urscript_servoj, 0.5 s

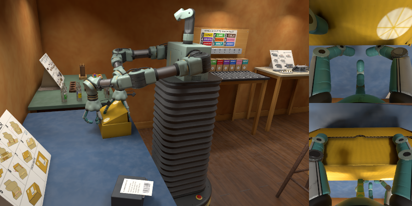R joints 86 14 -105 98 108 -89 52, 461 -11 104, 3 0 -100, 50 87 1, 142, tips 0 -82 147, 70 41 147, -80 46 141. L joints 77 0 -94 39 115 -95 9, 619 35 68, -4 0 -100, -51 86 2, 26, tips 0 21 133, 19 -11 133, -18 -10 132. Torso joints 427. Base. Camera 722 1279 660, -34 -87 -35, -94 34 5
servoj([1.4985, 0.2401, -1.8290, 1.7141, 1.8827, -1.5559, 0.9123]) # right
rq_move(0) # right
set_thumb([0.000, -0.082, 0.147]) # right
set_index([0.070, 0.041, 0.147]) # right
set_middle([-0.080, 0.046, 0.141]) # right
servoj([1.3509, -0.0016, -1.6428, 0.6779, 2.0080, -1.6557, 0.1526]) # left
rq_move(207) # left
set_thumb([0.000, 0.021, 0.133]) # left
set_index([0.019, -0.011, 0.133]) # left
set_middle([-0.018, -0.010, 0.132]) # left
set_torso([0.427])
set_base([0.000, 0.000, 0.0000])

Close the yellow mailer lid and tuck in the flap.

servoj([1.5515, 0.2576, -1.8466, 1.8399, 1.8349, -1.5549, 1.0312]) # right
rq_move(10) # right
set_index([0.067, 0.042, 0.148]) # right
set_middle([-0.057, 0.034, 0.152]) # right
servoj([1.3511, 0.0026, -1.6444, 0.6901, 2.0059, -1.6548, 0.1537]) # left
set_thumb([0.000, 0.020, 0.133]) # left
set_index([0.022, -0.008, 0.134]) # left
set_base([0.000, 0.000, 0.0003])
